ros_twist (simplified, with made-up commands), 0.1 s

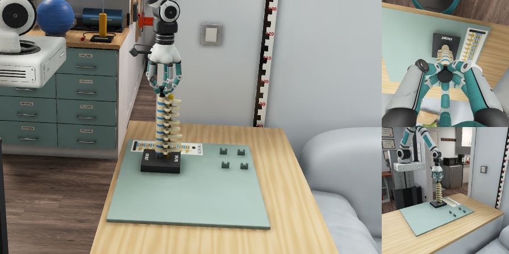R 482 186 286, 0 0 -100, 71 70 0, 26, tips 0 -21 147, 20 -6 147, 12 17 146, -12 17 146, -20 -6 147. Base. Camera 529 -1547 802, 3 94 -35, 100 -1 6

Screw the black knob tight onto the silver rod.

twist: {linear: {x: 0.000, y: 0.000, z: 0.000}, angular: {x: -0.03, y: 0.01, z: -1.97}}
gripper: {position: 0.011}
thumb: {thumb_x: 0.000, thumb_y: 0.000, thumb_z: 0.000}
index: {index_x: 0.000, index_y: 0.000, index_z: 0.000}
middle: {middle_x: 0.000, middle_y: 0.000, middle_z: 0.000}
ring: {ring_x: 0.000, ring_y: 0.000, ring_z: 0.000}
little: {little_x: 0.000, little_y: 0.000, little_z: 0.000}
cmd_vel: {linear: {x: 0.000, y: 0.000}, angular: {z: 0.00}}
